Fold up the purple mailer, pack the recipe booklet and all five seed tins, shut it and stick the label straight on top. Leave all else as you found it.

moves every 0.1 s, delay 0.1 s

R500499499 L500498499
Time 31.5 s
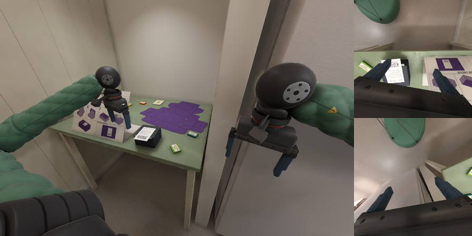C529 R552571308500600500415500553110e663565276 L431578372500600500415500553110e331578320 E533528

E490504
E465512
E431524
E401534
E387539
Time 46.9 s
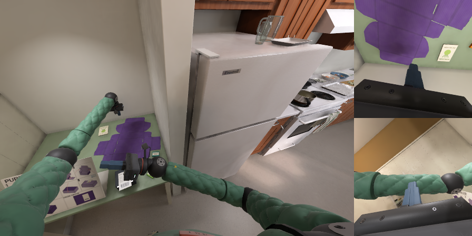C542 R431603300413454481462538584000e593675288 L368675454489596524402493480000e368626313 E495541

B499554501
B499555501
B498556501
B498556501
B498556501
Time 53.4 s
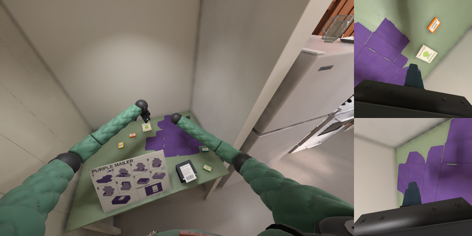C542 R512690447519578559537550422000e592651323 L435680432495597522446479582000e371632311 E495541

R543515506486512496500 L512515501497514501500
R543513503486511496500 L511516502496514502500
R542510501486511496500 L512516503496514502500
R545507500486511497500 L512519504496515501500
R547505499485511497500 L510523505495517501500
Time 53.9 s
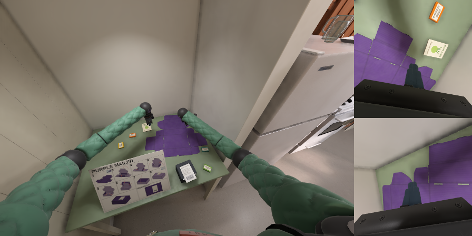C542 R533696448533588535523528407000e592647327 L440689433497599516468484593000e377632314 E495541

R548503498486511497500 L509524507495517501500
R542500497487510498500 L509522507496516501500
R526499497492506499500 L504512504498509501500
L502502500499503500500
hold
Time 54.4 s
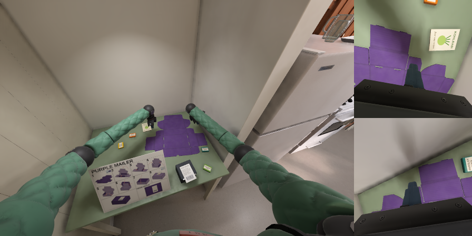C542 R549698447539591514511510401000e593644330 L443698436499599510489490599000e382632318 E495541

hold
hold
hold
R499499499 L500499500
R498499499 L499499499
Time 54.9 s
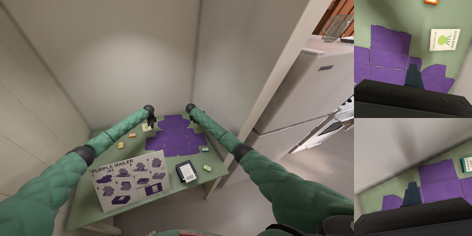C542 R549697448539591514511510401000e593644330 L443698436499599510489490599000e383632319 E495541

hold
hold
L499498499
L500498499e504489510
Le499478515
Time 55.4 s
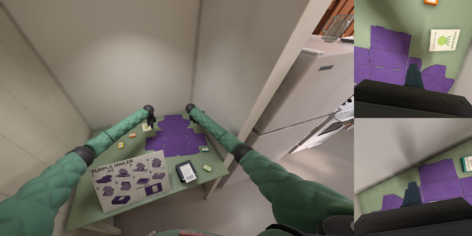C542 R549697448539591514511510401000e593644330 L443699436499599510489490599000e381630319 E495541

Le497472518
Le498471519
Le499470519
Le501470519
Le504472518
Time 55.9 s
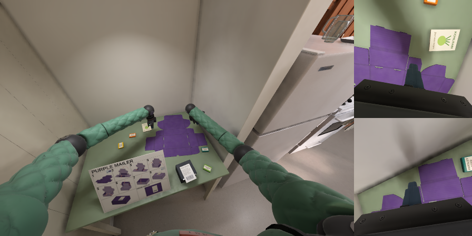C542 R549698448539591514511510401000e593644330 L443699436499599511489489599000e375614326 E495541

Le506472518
Le508472518
Le510473518
L500498499e512473518
Le514474518
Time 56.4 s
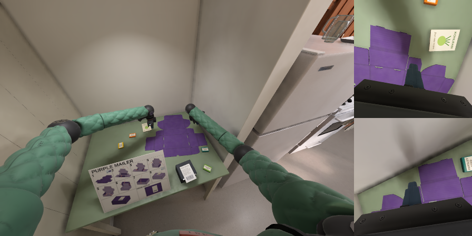C542 R549698448539591514511510401000e593644330 L443699436499599511489489599000e374597333 E495541

Le516474518
Le517474517
Le519476516
Le521479516
Le523479516
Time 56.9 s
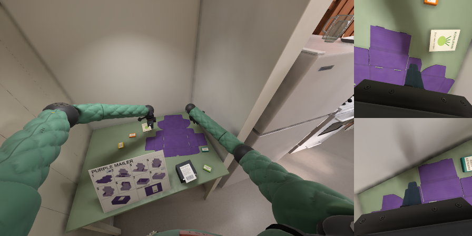C542 R549698447539591514511510401000e593644330 L443699436499599511489489599000e378579341 E495541

Le522485514
hold
hold
L499498498
hold
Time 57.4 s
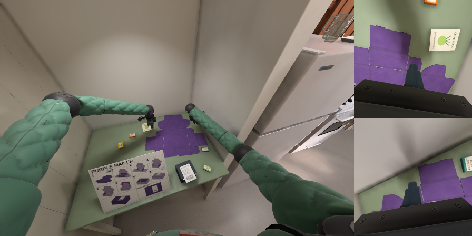C542 R549697447539591514511510401000e593644330 L443698436499599510489490599000e381572343 E495541

hold
R499517501498500499500 L499517502498500500500
R498535504495500499500 L498535505495500500500e532541506
R497544506494500500500 L498545505494501500500e538549506
R497540507495500500500 L498541507495501500500e539548503
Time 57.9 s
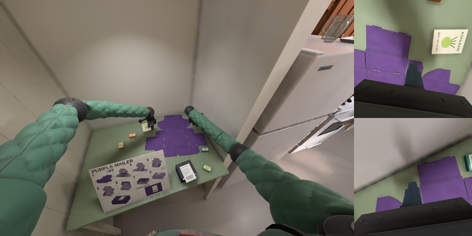C542 R548710450540591508511504401000e585643333 L442711438499600504489496599000e388583345 E495541

R498536503496500499500 L499537503496500500500e537546501
R498528501 L499529501e533539500
R500521498499500500500 L499522499500500500500e529533499
R500516498 L500516498
R500512499 L501512498
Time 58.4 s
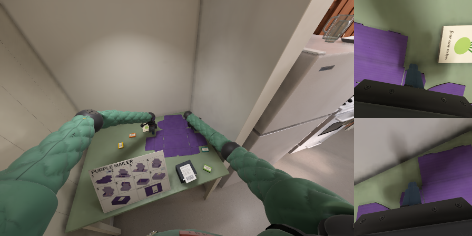C542 R547727451541591504510499401000e575643335 L441728439500600500489500599000e398597344 E495541

R498509499 L502509499
R498504499 L502504500
R501497498 L499500499500500500514
L501501498500500500505
hold
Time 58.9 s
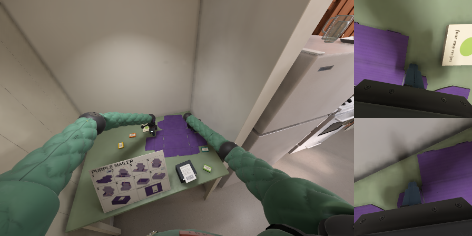C542 R547728451541591504511500401000e574643335 L442729439500600500489500599014e398598344 E495541

hold
hold
R500498499 L501499500500500500500
R501498500 L502500501
R501499500 L503501501
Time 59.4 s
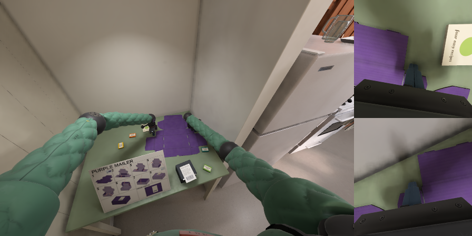C542 R547728451541591504511500401000e574643335 L442729440500600500489500599000e399599344 E495541

R501500499 L502502501
R500501499
hold
hold
R498499499 L505501500
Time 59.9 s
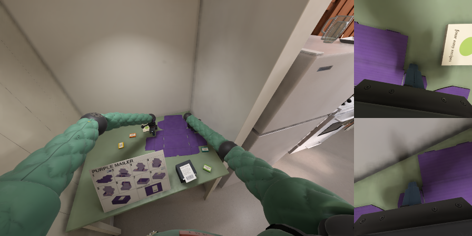C542 R547729452541591504511500401000e572642337 L442729440500600500489500599000e400600345 E495541

R496498498 L507500500
R494498498 L509500501
R495498497 L508499500
R493498496 L504499497
R492498495500500501500 L497499495
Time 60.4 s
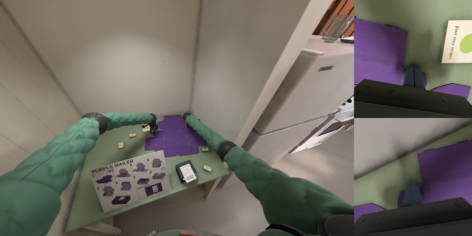C542 R545728451541591504510500401000e572643335 L443729440499600500489500599000e401599344 E495541

R486498493500500504500 L491499493
R481499491499500508500 L486499493
R478500490499500513500 L483499492
R477500490499501516500 L482499491e499508497
R477501491498501517500 L482499492e500507498
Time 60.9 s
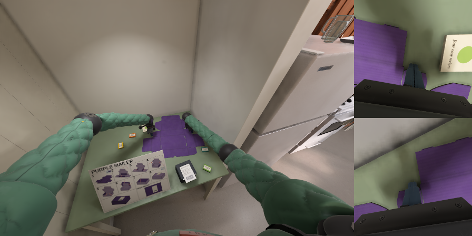C542 R536728447526597503510500401000e574647332 L436729437500600500489500599000e393598343 E495541

R482502493498500518500 L481499494e501508497
R485501493498500517500 L484499494e501510497
R490501494499500514500 L488499495e504510498
R494500496500500509500 L492499497
hold
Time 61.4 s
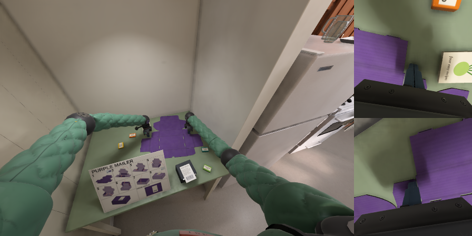C542 R529729445500600500510500400000e576651328 L428729435500600500489500599000e388597341 E495541

hold
hold
R502496499
R505492500
R515493505500499500500
R521496510
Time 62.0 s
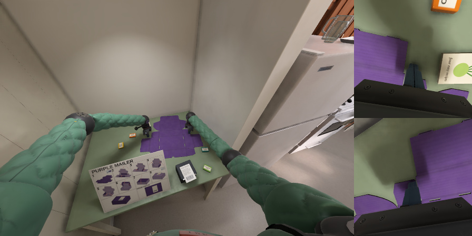C542 R532727446500600500510500401000e578650328 L429729435500600500489500599000e388597341 E495541

R518500508 L502499499
R509502502 L505499500
R503503498 L507499501
R500501499 L509499501
R499501499 L509499501500499500500
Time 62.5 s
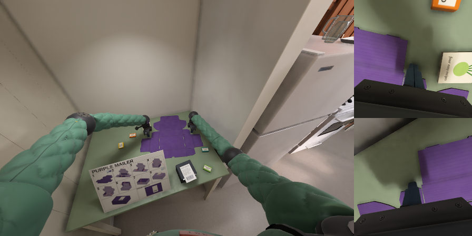C542 R536729448500600500511500401000e579649329 L430729435500600500489500599000e389597341 E495541

R499501499 L509499501
R498501498 L508499500
R497499498 L507500500
R496499498 L506500500
R496499498 L506500499
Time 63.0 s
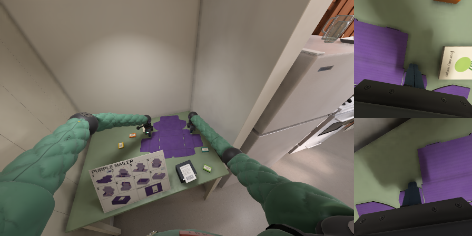C542 R535730448500600500511500401000e577649329 L433729436499600500488500599000e391598342 E495541

R495499497 L502500498
R493499496 L499500497
R489499494 L495500496
R486499493 L492500495500501500500
R484499492 L490500495
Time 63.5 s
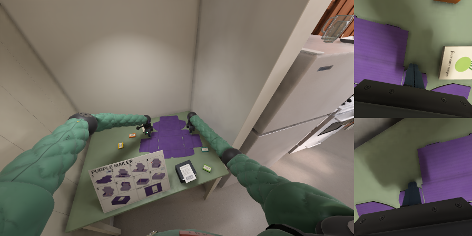C542 R532730446501600500511500401000e576650328 L430729435499600500489500599000e389597341 E495541

R485499493 L490500496
R489499496500501501500
L499500498
hold
hold
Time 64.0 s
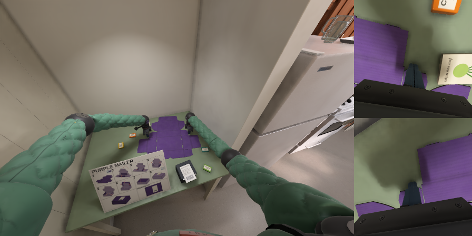C542 R530730445501600500510500400000e576650328 L428729435500600500489500599000e387597340 E495541

R498499498500495502500 L500500499500505500500e515510503
R500499497500491501500 L500500499500510499500
R499499497500493501500 L502500498500508500500
R497499498 L503500498
L504500499
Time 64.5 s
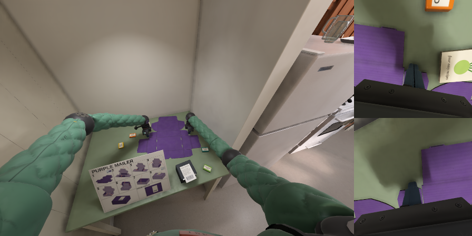C542 R530729445501600500518500402000e577650328 L428729435499600500498500600000e388597341 E495541

hold
R497498498 L504499499
R497497499 L503498499501500499500
R497496499505500502500 L503497499506500499500
R497495499511500503500 L503496499511500500500
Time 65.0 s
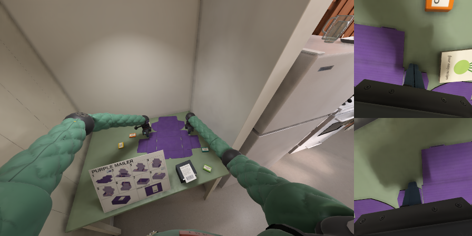C542 R530729445500600503518503402000e578651326 L428729434499600503498497600000e386595340 E495541

R498495498515500503500 L504495499515500500500
R498495499515502504500 L504494499515498500500e496494500
R497496499510507503500 L504494499510493499500e503497502
R497495499504511502500 L505494500504490499500
R496493499501508501500 L504493500501492499500
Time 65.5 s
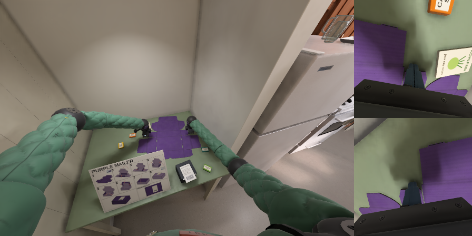C542 R530727445499598522508522403000e585658318 L428728435497598522490478597000e381589340 E495541

R495491499 L505490500
R494488499499500501500 L506487500
R494487499 L507486500499500499500
L507490499
R496496499
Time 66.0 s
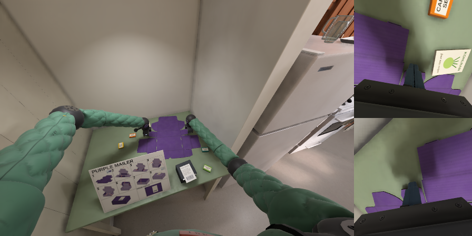C542 R529723445500598521506521403000e585658318 L429723435496598521486479597000e380586340 E495541

L504498499
hold
R496497499499500501500 L505496499499501499500
R493490498497499501500 L509490500498502499500
R488483498496498501500 L514483500497502499500
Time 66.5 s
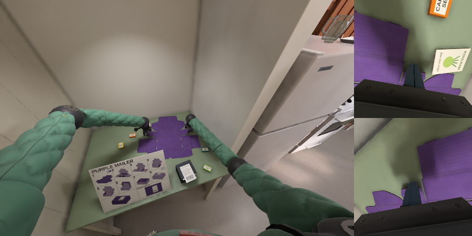C542 R528722444500598519507519402000e584657319 L430722435496598519488481597000e380586340 E495541

R482481497496497501500 L520481501496502498500
R476483497496498501500 L525483501495502498500e519503507
R469487497496499501500 L531486502496502498500e525507511
R466487497497500501500 L535487503497501499500e528506510
R465494495497500500500 L537494502498500500500e534512511
